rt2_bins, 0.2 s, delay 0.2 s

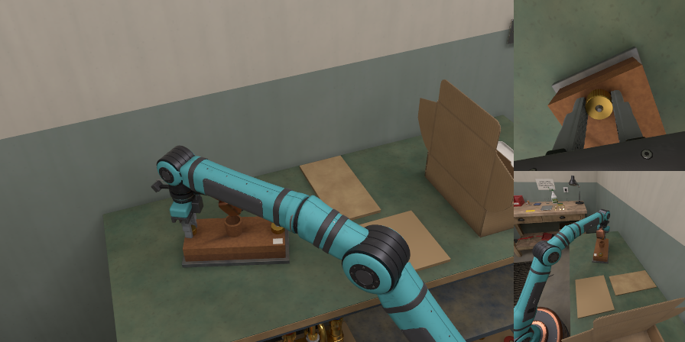R 903 365 83, 0 0 -100, 69 -72 0, 29. Base. Camera -183 754 1138, 69 -39 -61, -55 -83 -8

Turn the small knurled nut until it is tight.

0 128 128 128 128 128 151 165 128 128 128
